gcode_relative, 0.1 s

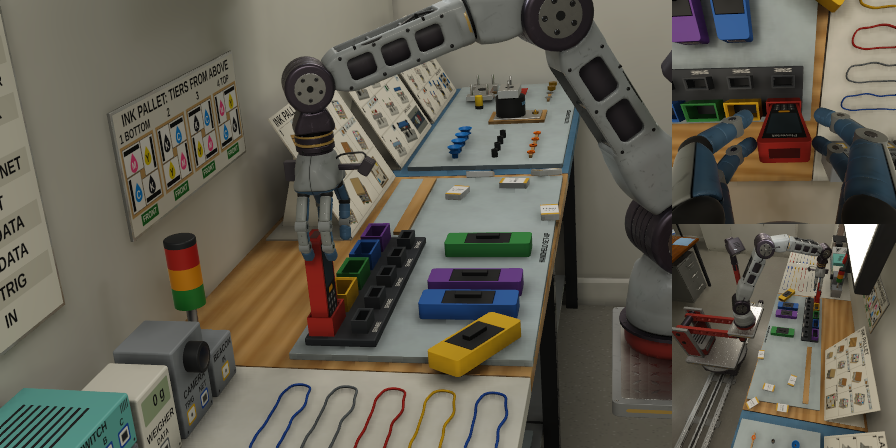R 847 215 974, -1 0 -100, 0 100 0, 68, tips 18 -42 147, 18 42 147, -18 42 146, -18 -41 146. Base. Camera 406 1586 1506, 28 -90 -33, -96 -26 -11

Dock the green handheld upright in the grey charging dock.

G91 G1 X-0.3 Y-0.5 Z9.3 A0.0 B0.0 C0.0 S68.0
